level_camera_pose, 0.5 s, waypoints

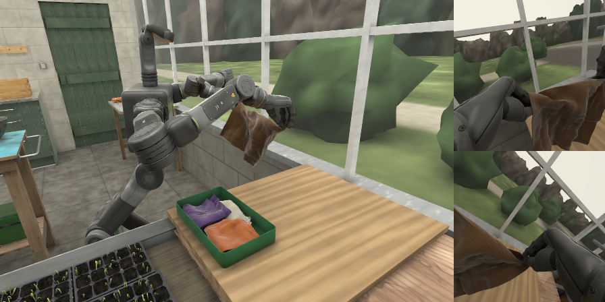R 183 250 887, 36 91 18, 83 -40 38, 0, tips 13 40 125, 22 50 126, 3 51 125, -12 47 122, -27 49 109. L 45 249 1112, 53 79 -31, -83 41 -37, 0, tips 15 -39 125, 21 -49 125, 4 -48 126, -13 -47 122, -28 -49 109. Base. Camera 1379, -1 36 93, 100 4 0
R546563472536591518583460538000t500500500i500500500m500500500r500500500l500500500 L511562528553579469417541463000t500500500i500500500m500500500r500500500l500500500 B500500500

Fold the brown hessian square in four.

R546562471536591518583459538000t503515495i499492497m501497498 L511562528552579469416541463000t501487496i499506498m500504498
